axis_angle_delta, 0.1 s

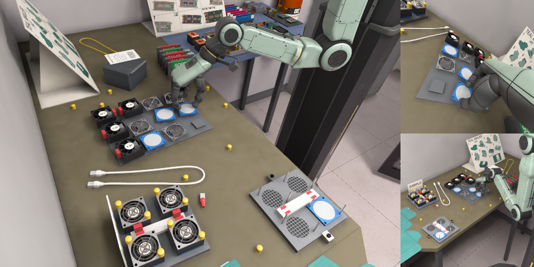R 453 -185 35, 0 0 -100, 93 -38 0, 22, tips 20 28 149, 20 84 150, 8 53 89, -13 48 80. Base. Camera 889 398 594, -48 -55 -69, -79 61 5

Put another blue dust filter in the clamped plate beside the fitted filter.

position: 0.0 0.0 0.0; gripper: 0.7; thumb: 0.1 1.2 -0.3; index: 0.1 -1.2 -0.3; middle: 0.0 0.0 -0.4; ring: 0.0 0.0 -0.4
